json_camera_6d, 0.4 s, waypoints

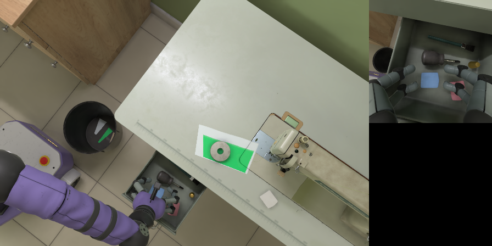R -81 204 1030, 17 -27 95, 92 38 -5, 52, tips 18 -35 135, 18 32 131, -18 32 131, -18 -33 132. Camera 1742, 0 -13 -99
{"arm": {"position": [-0.081, 0.204, 1.030], "rotation": [0.347, -0.885, -0.311, 0.923, 0.380, -0.053], "gripper": 0.052, "thumb": [0.018, -0.035, 0.135], "index": [0.018, 0.032, 0.131], "middle": [-0.018, 0.032, 0.131], "ring": [-0.018, -0.033, 0.132]}}

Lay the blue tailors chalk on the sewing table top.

{"arm": {"position": [-0.082, 0.205, 1.040], "rotation": [0.348, -0.884, -0.311, 0.923, 0.382, -0.053], "gripper": 0.044, "thumb": [0.018, -0.031, 0.133], "index": [0.018, 0.028, 0.129], "middle": [-0.018, 0.028, 0.129], "ring": [-0.018, -0.028, 0.129]}}
